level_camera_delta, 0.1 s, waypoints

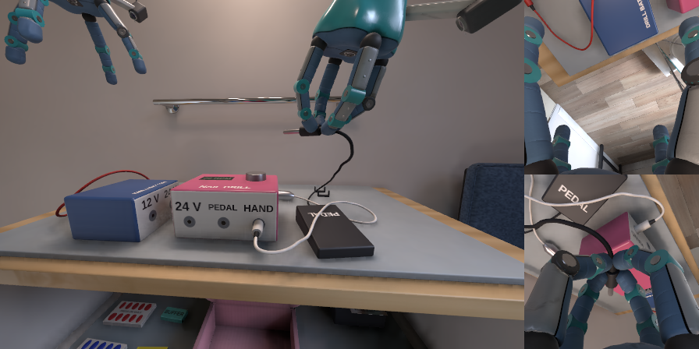R 77 -18 222, -22 96 20, -98 -20 -9, 10, tips 0 -8 121, 11 0 121, 0 15 123, -14 0 123. L -259 -112 279, 0 100 0, 97 0 24, 126, tips 0 73 123, 73 0 123, 0 -73 123, -73 0 123. Base. Camera 160, 0 19 98, 100 0 0

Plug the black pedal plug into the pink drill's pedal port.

R486509484500521501490t500513492i481500487m500476485r525500484 L500500500500500500500 B501500500
